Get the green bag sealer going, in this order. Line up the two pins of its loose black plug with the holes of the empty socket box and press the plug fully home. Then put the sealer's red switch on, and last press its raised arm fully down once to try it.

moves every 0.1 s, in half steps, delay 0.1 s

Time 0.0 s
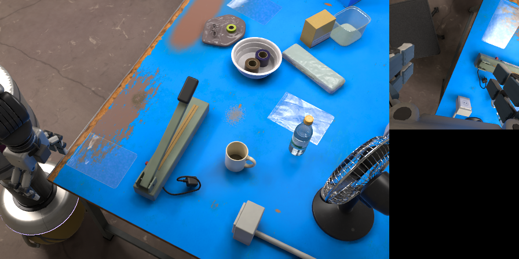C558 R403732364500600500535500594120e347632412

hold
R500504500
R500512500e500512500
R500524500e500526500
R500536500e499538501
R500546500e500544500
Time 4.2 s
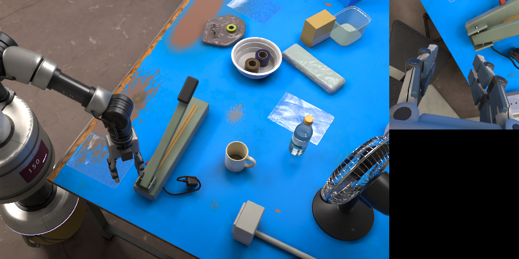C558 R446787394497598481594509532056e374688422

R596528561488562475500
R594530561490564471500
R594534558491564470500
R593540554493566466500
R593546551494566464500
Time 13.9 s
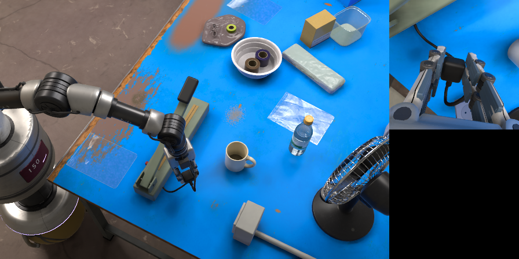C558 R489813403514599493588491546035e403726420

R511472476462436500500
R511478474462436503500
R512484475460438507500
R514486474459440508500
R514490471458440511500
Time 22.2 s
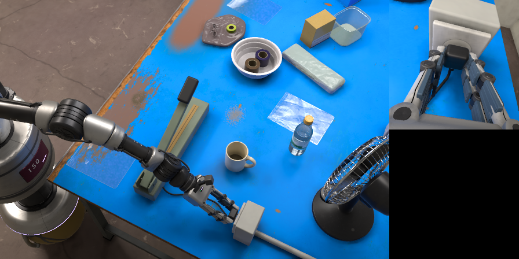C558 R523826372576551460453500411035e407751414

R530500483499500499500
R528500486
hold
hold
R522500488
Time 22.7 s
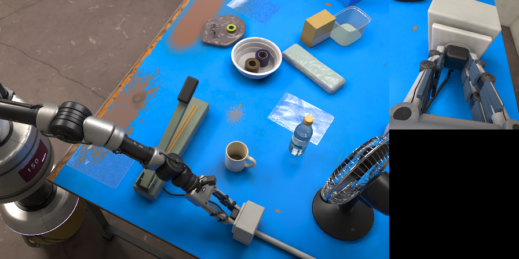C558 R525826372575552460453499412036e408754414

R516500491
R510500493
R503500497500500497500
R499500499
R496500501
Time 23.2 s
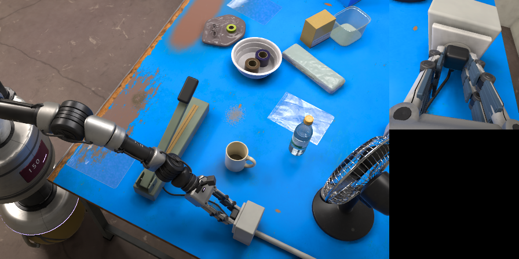C558 R525826372576551460454499411035e407751414

R494500503
hold
hold
R494500503500500500515
hold
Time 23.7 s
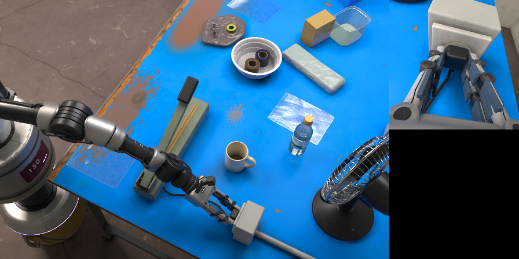C558 R524827372576551460454499411037e407750414

hold
hold
R500500500
R493494504501500501500
R481490509501500504500
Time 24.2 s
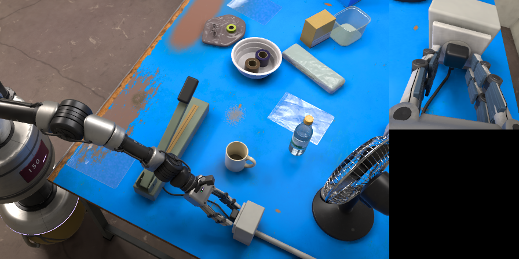C558 R523826372576552460454500411051e407749414

R464480520501500510500
R448470529504498513500
R432458541506498516500
R417450549509500519500
R413444556509502519500
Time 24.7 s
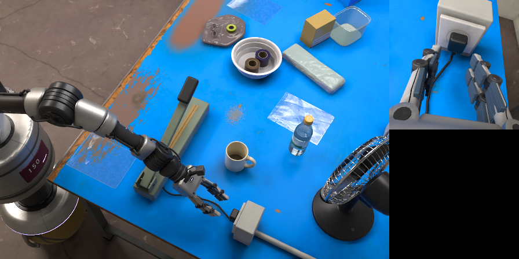C558 R509818381570561463455498411051e402726418

R411446557511502517500
R410450556511502515500
R410452556512500513500
R407456558512500513500
R405462560511500515500
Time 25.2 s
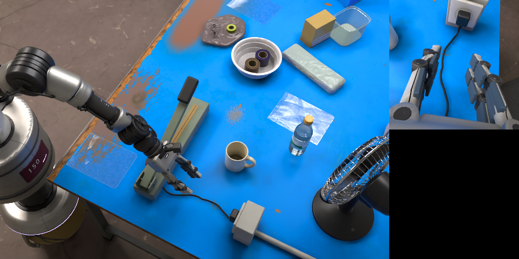C558 R489805394563571468454500411051e391705423

R402470562511500515500
R401478564509500513500
R398486564509498513500
R400492562511498515500
R398498564512498513500
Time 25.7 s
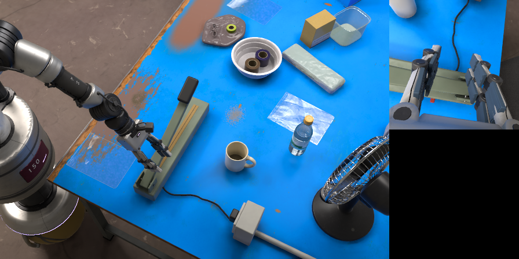C558 R461798411553581475455503411051e372685431

R401508564511496515500
R405528560511496517500
R417550554512496522500
R446578536509500524500
R475600520506502524500
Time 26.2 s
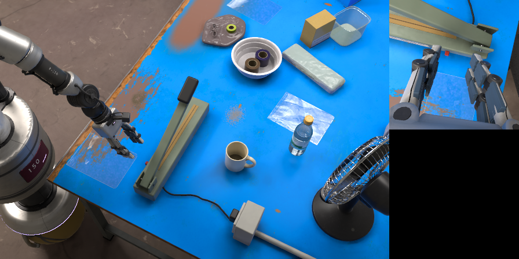C558 R440806424541590484456504410051e366682435

R501600504503502519500
R513582493502502511500
R513554491501502507500
R509534495
R504514499
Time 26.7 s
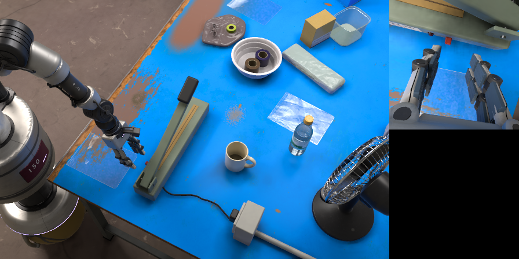C558 R442824424530594485454500411051e380692434

hold
hold
hold
R506508500
R510518499
R514532498
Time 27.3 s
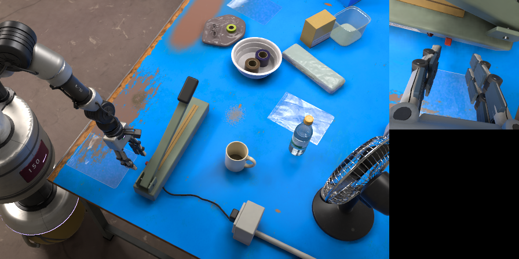C558 R442826424531594485455500411051e382694434

R513536496
R509532492
R505520490
R496508487
R492502486
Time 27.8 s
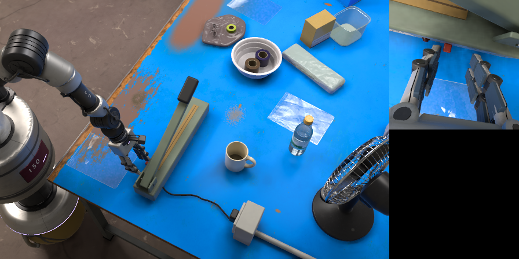C558 R445834422530594485455500411051e388700433

R492500483
R491500481499502501500
R495500488
hold
hold
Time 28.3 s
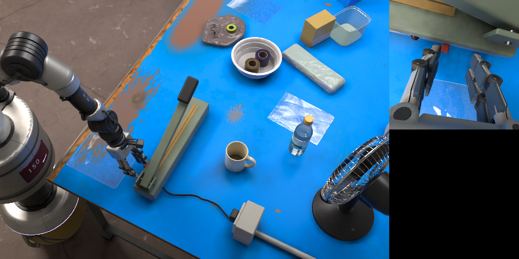C558 R443834419530594484454500411051e388699431

R496492501
R493480507499498499500
R491458517499496496500
R497438527498494491493
R514424539489490491500
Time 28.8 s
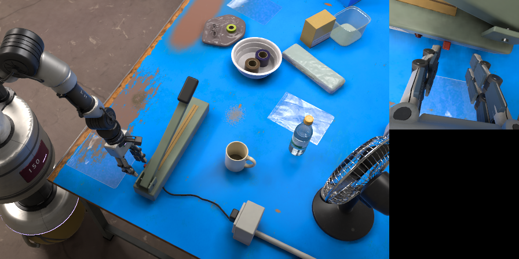C558 R442830420532594484456500410051e385696432

R532420547481490491480
R547418554476492492500
R553418555475494496480
R556416555480498499500
R556416555486502502482
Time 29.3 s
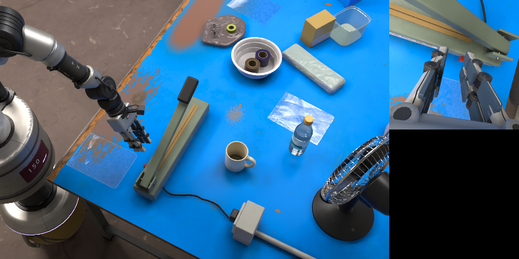C558 R450809432540588472462488408026e375688443

R556418555491504505500
R554420556498504507487
R554420556505506509500
R554420556512504510500
R556420558519502512500
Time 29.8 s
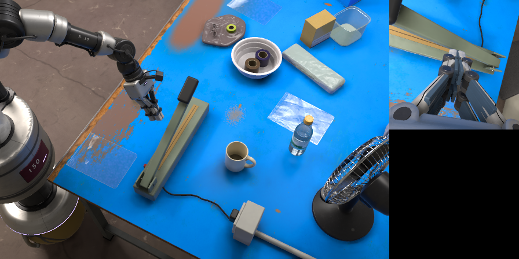C558 R464787447534588466460481410000e374689450

R560424559526498511500
R572442558525494507500
R583466555521492500500
R580496543513494493500
R568516527507498490500
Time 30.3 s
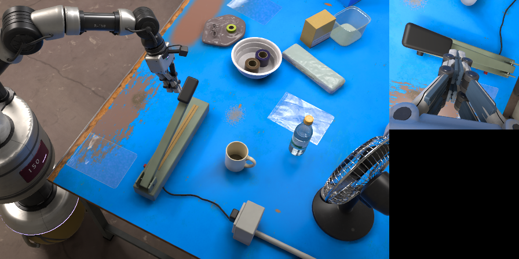C558 R483770464528595486464497407000e387701452

R550522514503500492500
R534518507500500494500
R515510502
hold
hold
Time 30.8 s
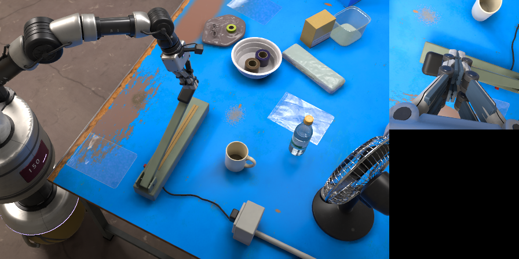C558 R492774467532594488464500407000e392709454

hold
R501508501
R504516504
R507526510
R509530513
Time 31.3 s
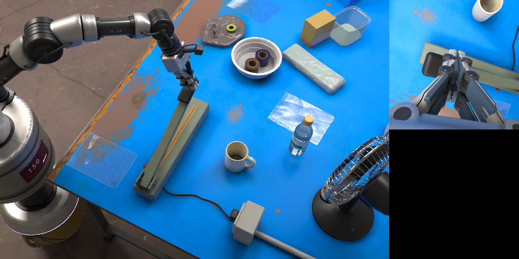C558 R492776467532594488464500407000e393709454

R511542517
R515562525
R516578529
R516580526
R515582525
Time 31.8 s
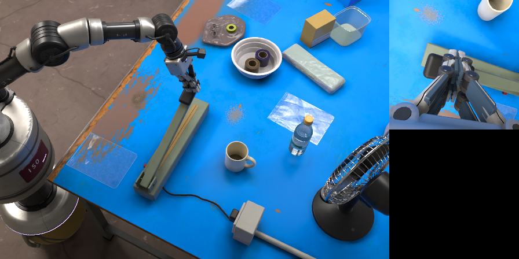C558 R495786471532594487464500407000e397717457

R515588525
R515590522
R512588519
R511580515
R508572512
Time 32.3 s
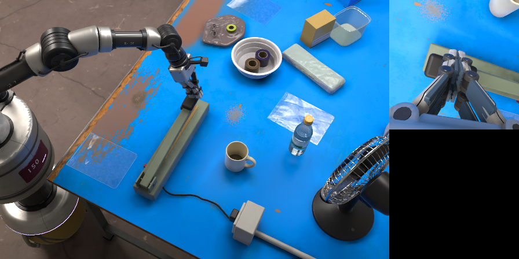C558 R497799475532594487464500407000e400724459

R508566509
R507564507
R505564506
R504564504
R506562503
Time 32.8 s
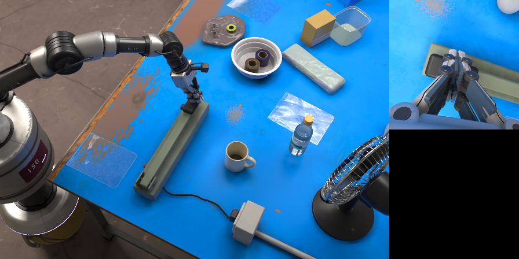C558 R497808476532594488464500407000e401729460

R504558502
R504552502
hold
hold
R504542502
R504530502
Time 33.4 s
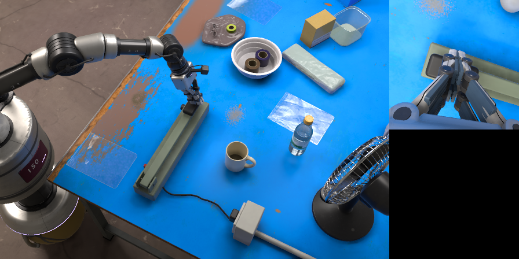C558 R497810476532594488464500407000e402730460

R503504500
R501476499
R500456494
R498446491
R495440486
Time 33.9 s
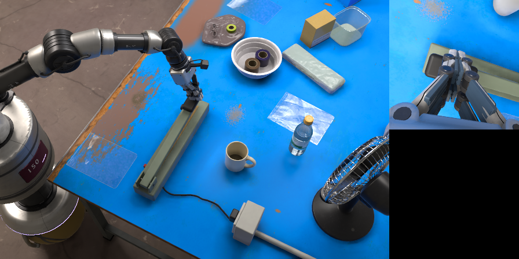C558 R496798475532594488465500406000e399722459

R491436481
R490438477
R487434474501502499540
R487434474501502499540
R484430479500502500540
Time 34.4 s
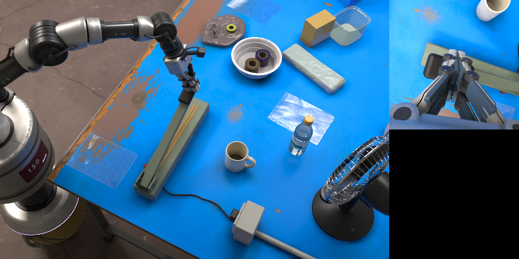C558 R493779469532594488465500406000e394712455

R479416486499500499540
R470406497500500497540
R471416507500500500540
R477432510500502500540
R484452506500500500540
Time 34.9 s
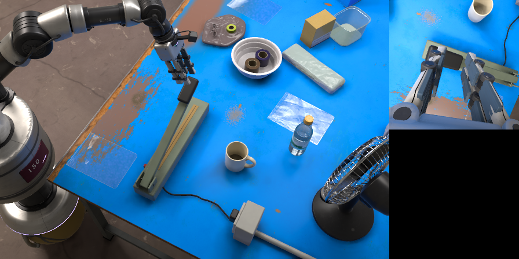C558 R487756467533594488464500407043e386701453

R489470502500500500540
R497488503500500500540
R501498501500500500540
R500500500499500501540
R499500499499500501537
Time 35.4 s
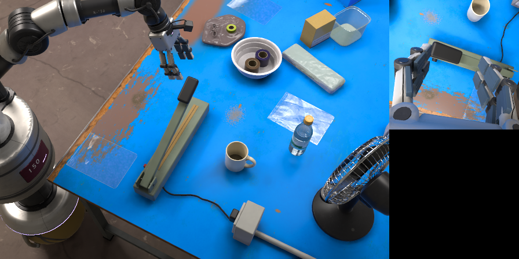C558 R485751468533594488464500407083e385700453

R500502500500500500500
hold
hold
hold
R500500500
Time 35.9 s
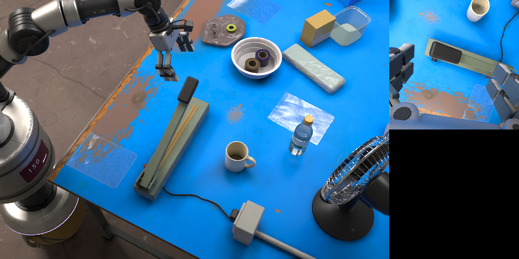C558 R485751467533594488464500407120e386700453

hold
hold
hold
hold
hold
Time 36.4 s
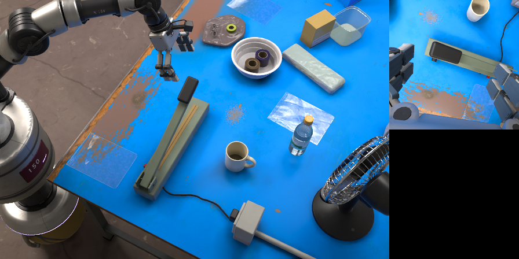C558 R485751467533594488464500407120e386700453

hold
hold
hold
hold
hold
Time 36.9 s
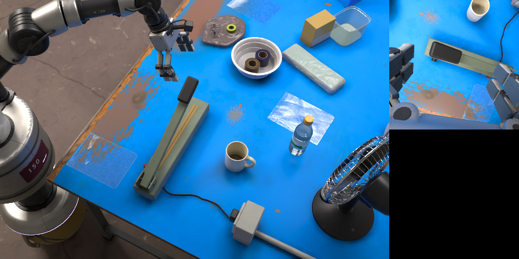C558 R485751467533594488464500407120e386700453

done
